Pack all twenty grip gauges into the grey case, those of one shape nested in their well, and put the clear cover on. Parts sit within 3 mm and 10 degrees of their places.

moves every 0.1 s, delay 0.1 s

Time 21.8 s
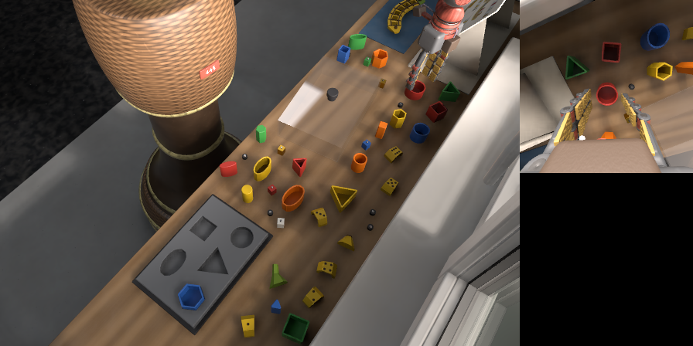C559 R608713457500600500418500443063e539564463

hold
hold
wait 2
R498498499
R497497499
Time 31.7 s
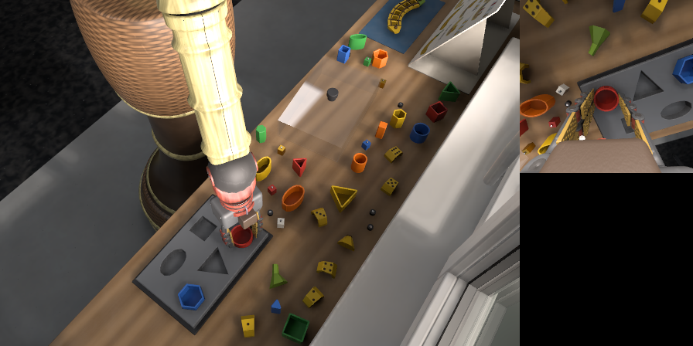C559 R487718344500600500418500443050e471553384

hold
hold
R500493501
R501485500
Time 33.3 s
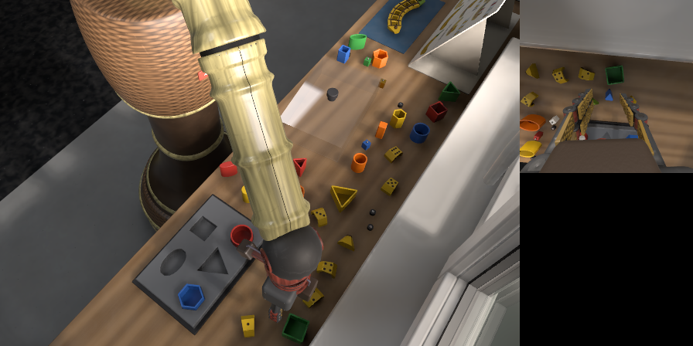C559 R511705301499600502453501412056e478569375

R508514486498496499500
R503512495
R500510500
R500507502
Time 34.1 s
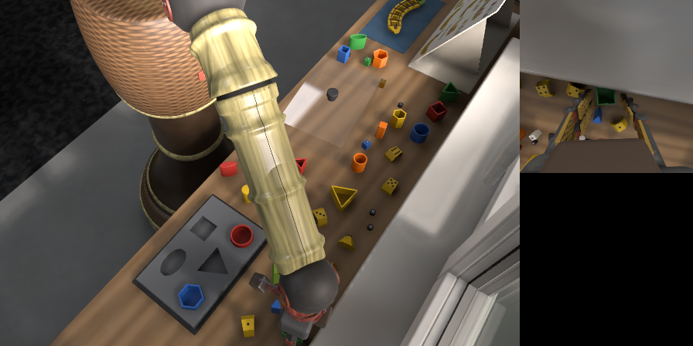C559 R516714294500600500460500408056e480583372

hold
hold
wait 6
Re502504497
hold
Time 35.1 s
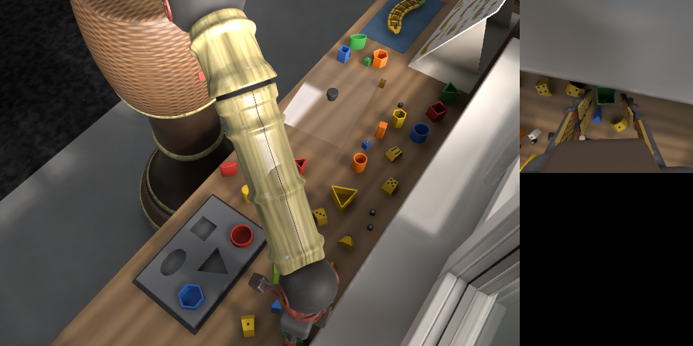C559 R516714294500600500461500408056e480583372

hold
hold
R500502502
R500507503
R500511503
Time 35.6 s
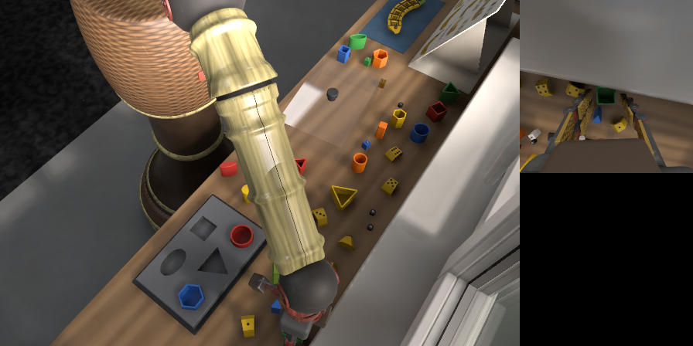C559 R516714294500600500461500408056e480582372

R500511501
R500508501
R499504502
hold
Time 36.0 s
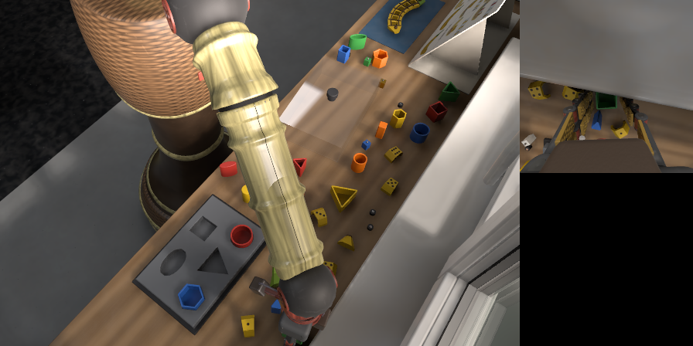C559 R516719294500600501461500408056e481587371

hold
hold
R500498502500501500460
R500498501500501500460
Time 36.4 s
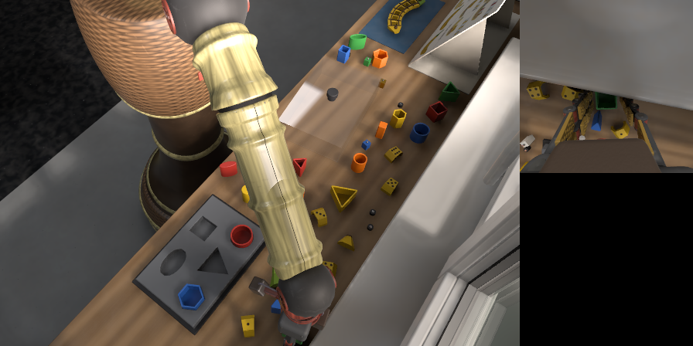C559 R516720294500600500461500408056e480587371

R500498501500500500460
hold
hold
R500498502499500500460
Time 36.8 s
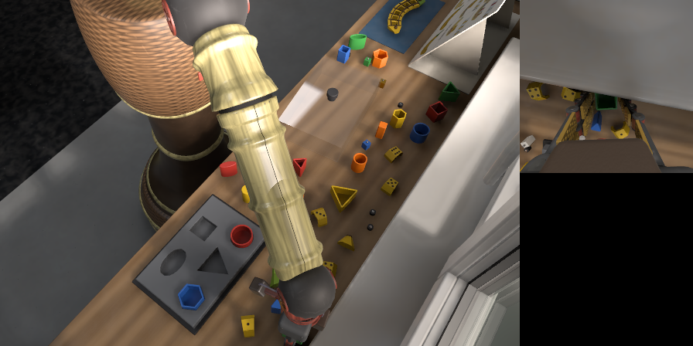C559 R516720294500600501460500408046e480587371

R500498502499500500490
R500498502500500500490
R500498502500500500490
hold
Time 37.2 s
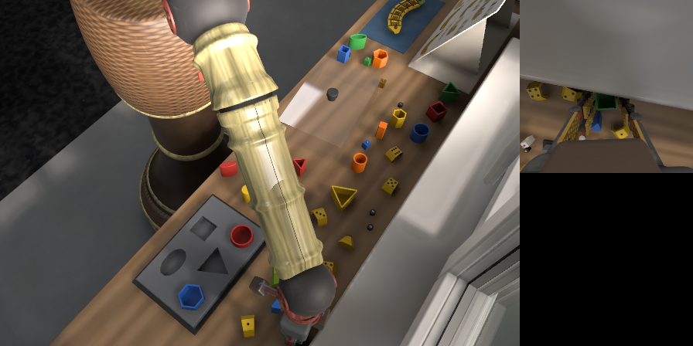C559 R516720294500600500460500408044e481587371

R500496502
R500489502
R500479501
R499468501
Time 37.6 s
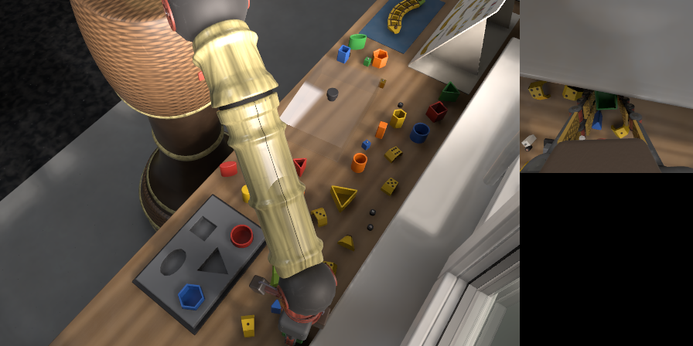C559 R516718294500600500460500408043e481586371

R497464504
R490467512501501500500
R482473521501503500500
R473479531501504500500
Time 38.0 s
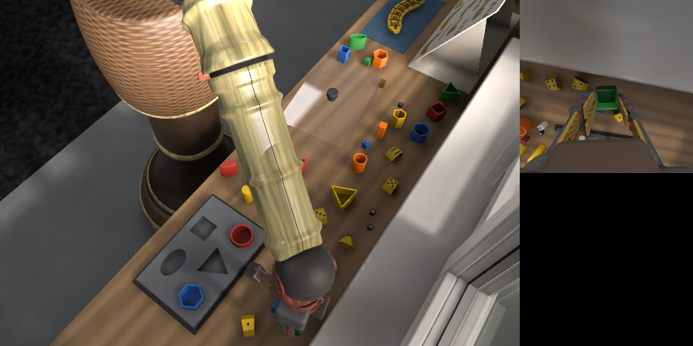C559 R513705297500600500460500409043e479573373

R467482537500504500500
R464487542501505501500
R463490542501505501500
R463493542501505501500
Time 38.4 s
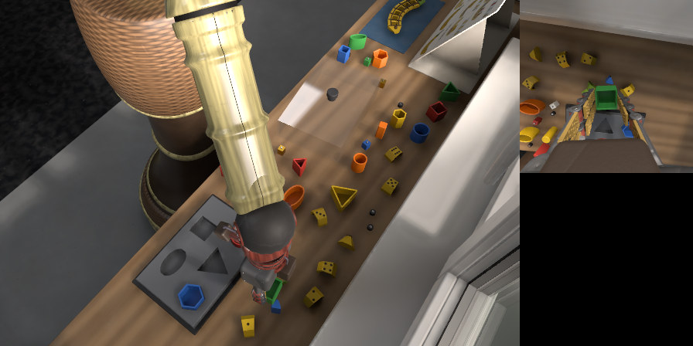C559 R500699312500600499454500411043e473555378

R463496542501505501500
R463499542501505501500
R463501542501505500500
R463503542501505500500
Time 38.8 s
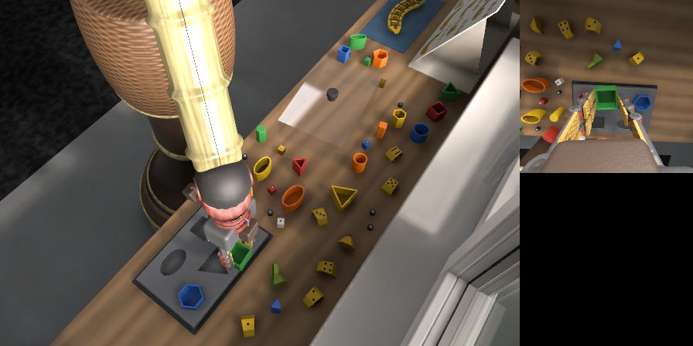C559 R484699328500600500448500415043e466543384

R463505541500505501500
R466509539500505501500
R470513535500504501500
R478516526501503500500
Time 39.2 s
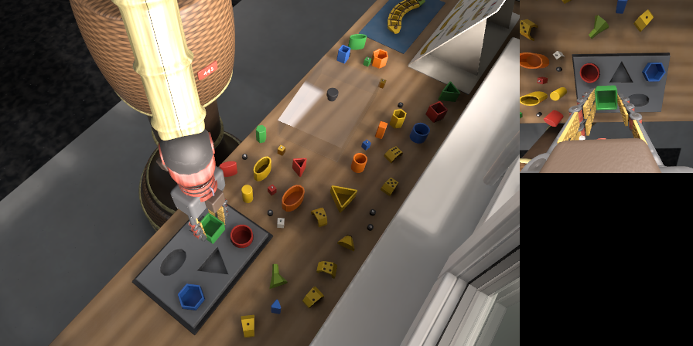C559 R469702344500600500441500419043e458538387

R486516516
R494516509
R498513503
R500509502
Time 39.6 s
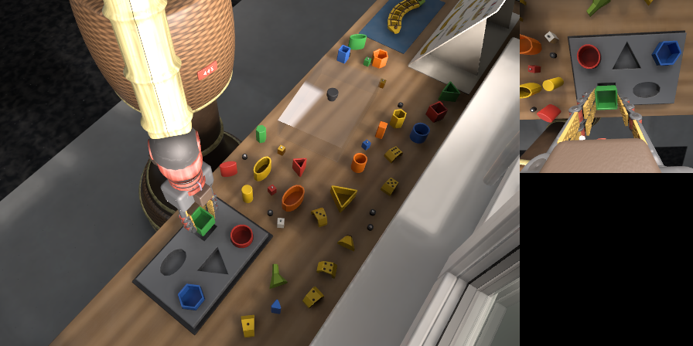C559 R464709350500600500440500420043e455542386

R500505502
hold
hold
hold
hold
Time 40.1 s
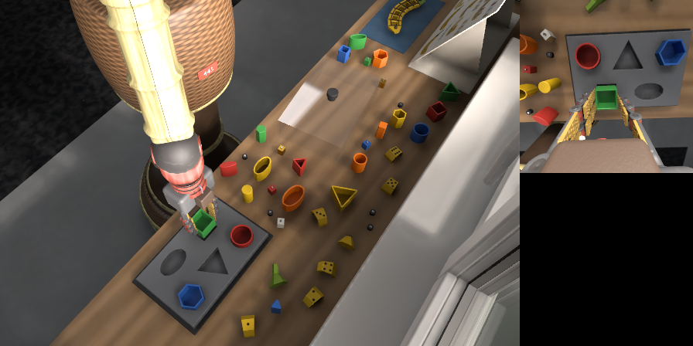C559 R464712350500600500440500420043e456544384

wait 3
R499500501
R499502501500501500500
R499504501
R500506501
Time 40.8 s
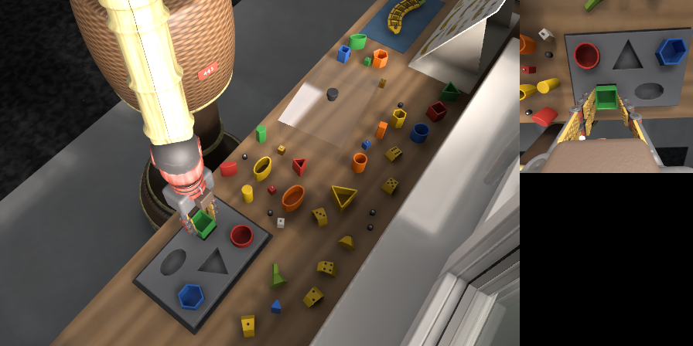C559 R464713350500600500439500420043e455545384

R500508501
R500508501
R500507502
R500504502
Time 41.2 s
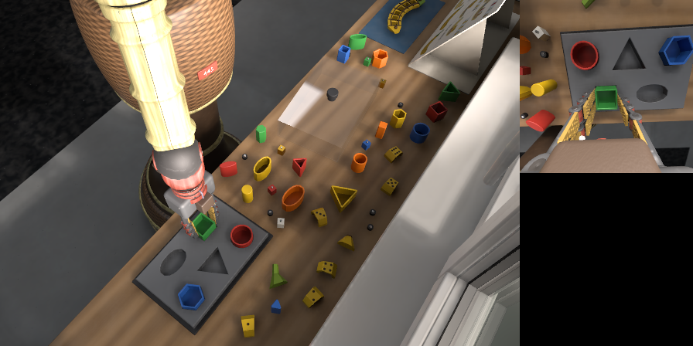C559 R464717349500600501439500420043e456548383

hold
R500499501
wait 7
R500498501500500500511
hold
hold
hold
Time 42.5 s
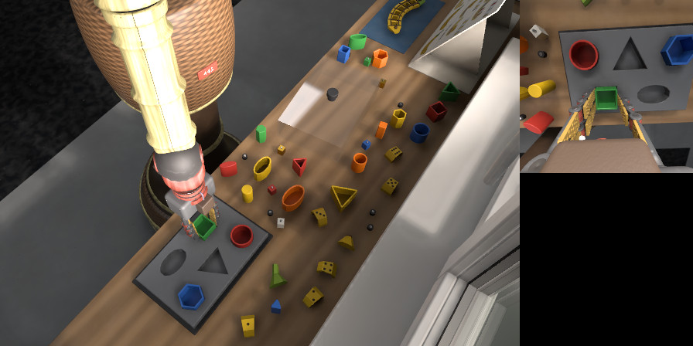C559 R464718349500600501439501420043e456549382

hold
hold
hold
hold
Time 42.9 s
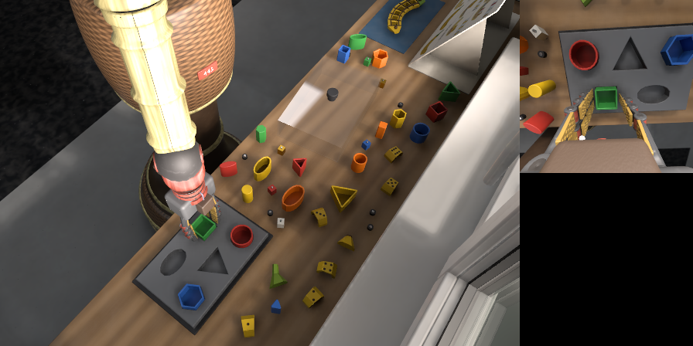C559 R464718349500600501439501420055e456549382

R501494501
R501486501
R508480502499499500500
R519479506499497500500
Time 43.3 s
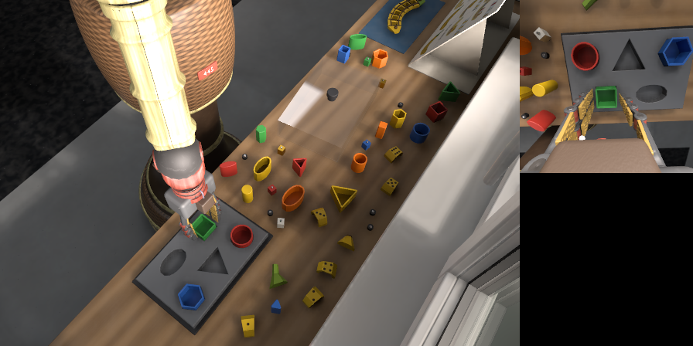C559 R464715349500600500439500420055e456548383

R533480509500495500513
R543482511500493500500
R549485512500492500500
R551488512500492500500
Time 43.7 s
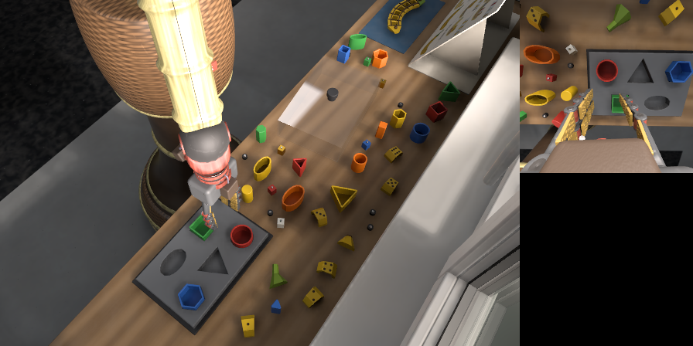C559 R479707353500600499446499416055e464541388

R551490511500493500500
R551492512501493499500
R551494513501492499500
R552495513500492499500
